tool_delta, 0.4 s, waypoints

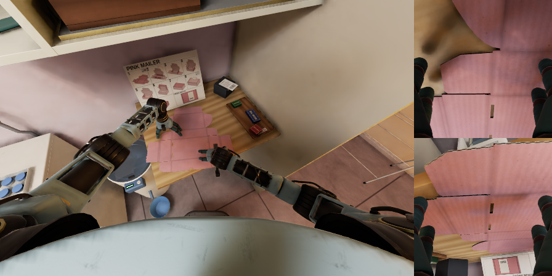R 30 658 311, -10 86 49, -99 -5 -12, 112, tips 19 -66 131, 19 66 131, -19 66 131, -19 -66 131. L -221 673 452, 2 100 0, 99 -2 12, 112, tips 19 66 131, 19 -66 131, -19 -66 131, -19 66 131. Base. Head 0 58. Camera 1556, 0 85 53, 100 0 0

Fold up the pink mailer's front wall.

R506499510t500500500i500500500m500500500r500500500 L499500513500500500500i500500500m500500500r500500500 B500500500
